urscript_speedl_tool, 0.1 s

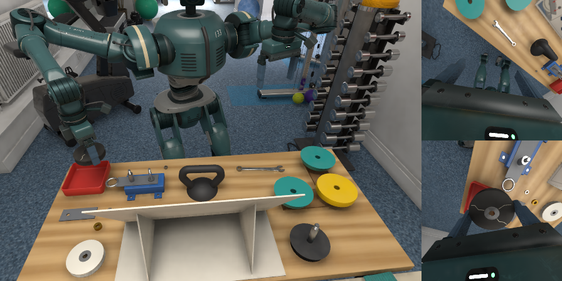R -370 517 574, 1 100 -1, 66 -1 -75, 90. L 201 343 720, 0 100 0, -87 0 -49, 110. Base. Camera 655, 0 63 77, 100 0 0

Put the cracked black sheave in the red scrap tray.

speedl(in_tool([-0.104, -0.127, 0.083, -0.01, -0.05, -0.57]), a=5) # right
rq_move(71) # right
speedl(in_tool([0.000, 0.000, 0.000, 0.00, 0.00, 0.00]), a=5) # left
rq_move(0) # left
set_base([0.000, 0.000, 0.00])
